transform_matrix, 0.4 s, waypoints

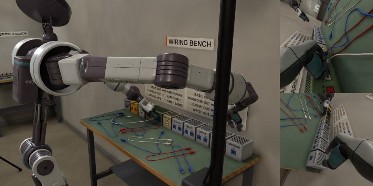R 762 -583 206, 37 -10 -92, 27 96 0, 14, tips 21 34 153, 23 83 155, 8 54 93. L 787 96 41, 53 -10 -84, 3 99 -10, 2, tips 24 -42 134, 28 -72 136, 9 -56 78. Base. Camera -370 -1276 739, 58 77 -27, 80 -60 -2
right matrix: -0.890 0.270 0.368 0.762 0.249 0.963 -0.105 -0.583 -0.383 -0.001 -0.924 0.206; gripper: 0.014; thumb: 0.021 0.034 0.153; index: 0.023 0.083 0.155; middle: 0.008 0.054 0.093
left matrix: -0.845 0.033 0.534 0.787 -0.026 0.994 -0.103 0.096 -0.534 -0.101 -0.839 0.041; gripper: 0.002; thumb: 0.024 -0.042 0.134; index: 0.028 -0.072 0.136; middle: 0.009 -0.056 0.078
base: 0.000 0.000 0.000

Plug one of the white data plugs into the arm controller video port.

right matrix: -0.889 0.270 0.369 0.762 0.249 0.963 -0.104 -0.583 -0.383 -0.001 -0.924 0.206; thumb: 0.022 0.034 0.153; index: 0.023 0.082 0.155; middle: 0.008 0.054 0.092
left matrix: -0.845 0.034 0.534 0.787 -0.025 0.994 -0.102 0.096 -0.535 -0.099 -0.839 0.042; gripper: 0.000; thumb: 0.027 -0.059 0.125; index: 0.030 -0.056 0.126
